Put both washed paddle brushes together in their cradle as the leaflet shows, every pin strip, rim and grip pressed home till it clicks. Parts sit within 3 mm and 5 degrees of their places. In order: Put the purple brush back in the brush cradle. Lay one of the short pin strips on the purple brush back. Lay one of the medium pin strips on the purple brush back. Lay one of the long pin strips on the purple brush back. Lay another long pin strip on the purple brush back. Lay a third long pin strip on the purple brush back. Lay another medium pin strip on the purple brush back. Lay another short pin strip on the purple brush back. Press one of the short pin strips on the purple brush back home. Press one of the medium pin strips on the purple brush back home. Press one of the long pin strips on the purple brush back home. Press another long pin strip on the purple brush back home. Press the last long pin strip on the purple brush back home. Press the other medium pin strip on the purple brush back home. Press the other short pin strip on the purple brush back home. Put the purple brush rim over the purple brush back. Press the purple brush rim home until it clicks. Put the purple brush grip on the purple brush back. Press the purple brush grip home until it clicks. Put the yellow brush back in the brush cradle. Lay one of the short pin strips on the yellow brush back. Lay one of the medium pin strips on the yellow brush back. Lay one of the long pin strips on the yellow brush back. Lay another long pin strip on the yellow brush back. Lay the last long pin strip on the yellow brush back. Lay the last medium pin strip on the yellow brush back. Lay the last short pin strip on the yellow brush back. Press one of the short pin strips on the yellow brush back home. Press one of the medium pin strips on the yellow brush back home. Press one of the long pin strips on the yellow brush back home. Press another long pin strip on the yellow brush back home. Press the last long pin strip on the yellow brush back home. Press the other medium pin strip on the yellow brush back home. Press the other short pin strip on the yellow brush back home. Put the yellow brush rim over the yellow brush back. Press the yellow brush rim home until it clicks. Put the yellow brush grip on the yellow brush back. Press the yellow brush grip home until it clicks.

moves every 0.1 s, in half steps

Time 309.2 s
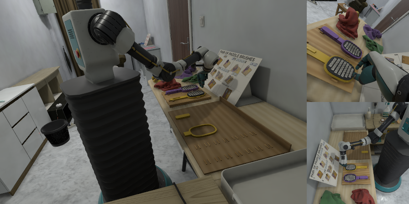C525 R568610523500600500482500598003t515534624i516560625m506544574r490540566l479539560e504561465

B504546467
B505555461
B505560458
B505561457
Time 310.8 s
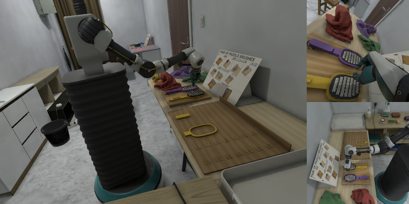C525 R556610533500600500506500600003t515534624i516560625m506544574r490540566l479539560e481561490

hold
R495490487t500497500i500503500
R490486473500498500500t500485500i500515500
R483486451500496500500
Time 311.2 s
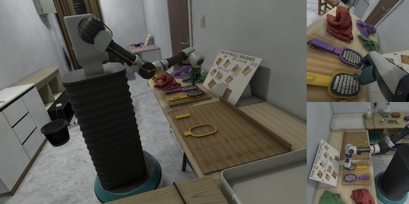C525 R556609531500600500506500600009t515529624i516564625m506544574r490540566l479539560e480562488

R479488433500494500500i499511500
R473492407500494500500t500496500
R468494389500494500500
R464496374499492502500
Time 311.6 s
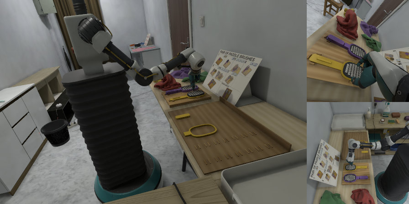C525 R551608512501600500502500600025t515519624i515575625m506544574r490540566l479539560e476569473

R464496371499490502500
R463498369500490500500
R463498369502492501500
R463498366502492501500
